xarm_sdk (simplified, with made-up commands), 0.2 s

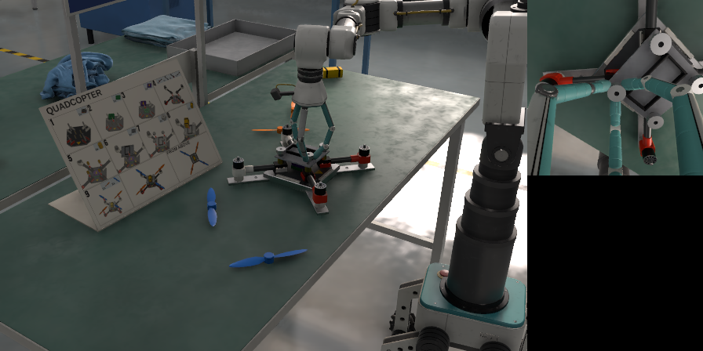R 457 242 90, 0 0 -100, -3 -100 0, 17, tips 0 -13 199, 13 8 199, -15 9 199. Base. Camera 52 1594 817, 32 -81 -49, -93 -36 0
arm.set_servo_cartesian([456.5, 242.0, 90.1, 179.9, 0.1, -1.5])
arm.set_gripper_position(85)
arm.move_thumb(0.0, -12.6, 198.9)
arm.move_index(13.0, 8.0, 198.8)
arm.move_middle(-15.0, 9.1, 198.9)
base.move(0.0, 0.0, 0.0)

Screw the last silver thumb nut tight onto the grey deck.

arm.set_servo_cartesian([457.2, 241.9, 89.1, 179.9, 0.1, -1.5])
arm.set_gripper_position(12)
arm.move_thumb(-1.0, -0.6, 194.9)
arm.move_index(-7.7, -0.4, 190.8)
arm.move_middle(8.0, -2.9, 188.9)
base.move(0.0, -0.1, 0.0)
